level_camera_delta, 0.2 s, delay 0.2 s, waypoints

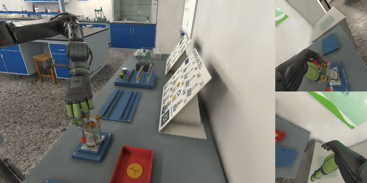R -298 44 42, 0 100 0, 90 0 -44, 96, tips 15 -12 123, 21 106 124, 4 106 125, -13 107 122, -28 104 102. L -180 327 413, 11 99 -7, -11 8 99, 25, tips 15 -27 124, 24 -67 126, 6 -67 125, -10 -40 66, -22 -39 59. Base. Camera 467, 1 48 88, 100 -1 0

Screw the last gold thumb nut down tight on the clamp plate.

R500500500500500500500 L499499499500444500501t500500500i500499500m500500500r500500500l500500500 B500500499
